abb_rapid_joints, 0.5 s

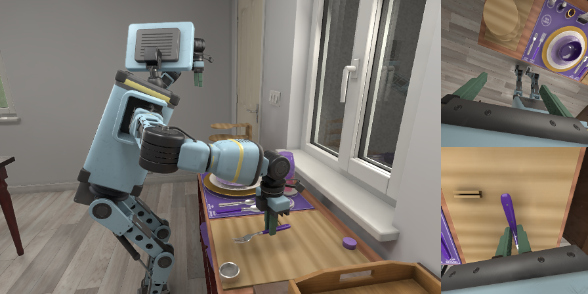R joints 95 89 -83 95 -92 75 1, 399 -581 72, 1 -1 -100, 10 -100 1, 13. L joints 160 50 -86 107 131 -115 68, 354 246 470, 0 0 -100, 0 -100 0, 110. Torso joints 413. Base. Camera 79 -1151 524, 27 92 -29, 96 -28 -1
T_ROB_R: MoveAbsJ [95.1,88.7,-83.3,95.1,-92.2,75.5,1.1], vmax, fine, tool0;
T_ROB_R: g_MoveTo 12.6;
T_ROB_L: MoveAbsJ [159.5,50.0,-85.7,107.1,131.2,-115.0,67.9], vmax, fine, tool0;
T_ROB_L: g_MoveTo 110.0;
Set_torso [412.9];
Set_base [0.0,0.0,0.0];

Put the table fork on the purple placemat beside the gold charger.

T_ROB_R: MoveAbsJ [95.6,86.5,-79.6,108.9,-94.4,80.8,-5.0], vmax, fine, tool0;
T_ROB_R: g_MoveTo 0.2;
